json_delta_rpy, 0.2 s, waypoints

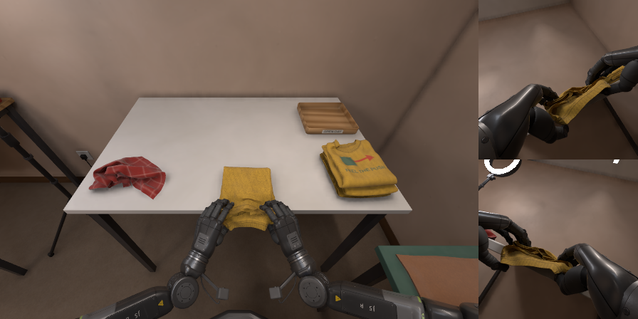R 423 -79 771, 78 45 -44, 45 8 89, 8, tips 18 54 113, 20 76 125, 4 77 124, -13 80 122, -27 83 110. L 422 33 766, 78 -45 -44, -46 8 -88, 56, tips 15 -21 124, 21 -91 126, 4 -92 125, -13 -91 122, -28 -76 109. Base. Head 0 42. Camera 108 0 1348, 70 0 -72, 0 -100 0

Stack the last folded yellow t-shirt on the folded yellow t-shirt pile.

{"right": {"position": {"x": 0.4, "y": -0.1, "z": -0.5}, "rotation": {"roll": -0.1, "pitch": 0.5, "yaw": 0.0}, "grip": 0.00, "thumb": {"thumb_x": 0.0, "thumb_y": 1.0, "thumb_z": 2.0}, "index": {"index_x": 0.0, "index_y": -15.0, "index_z": -3.0}, "middle": {"middle_x": 0.1, "middle_y": -13.7, "middle_z": -1.7}, "ring": {"ring_x": 0.1, "ring_y": -3.2, "ring_z": -1.0}, "little": {"little_x": 0.0, "little_y": -10.0, "little_z": 0.0}}, "left": {"position": {"x": 1.5, "y": -0.1, "z": 3.7}, "grip": 0.52, "thumb": {"thumb_x": 0.0, "thumb_y": -0.3, "thumb_z": 0.0}, "index": {"index_x": 0.0, "index_y": 11.0, "index_z": 0.0}, "middle": {"middle_x": 0.0, "middle_y": -0.1, "middle_z": 0.3}, "ring": {"ring_x": 0.0, "ring_y": -0.4, "ring_z": 0.0}, "little": {"little_x": 0.0, "little_y": 2.0, "little_z": 0.0}}, "base": {"forward": -0.1, "left": 0.0, "turn_left": 0.0}, "head": {"pan": -0.2, "tilt": 0.0}}
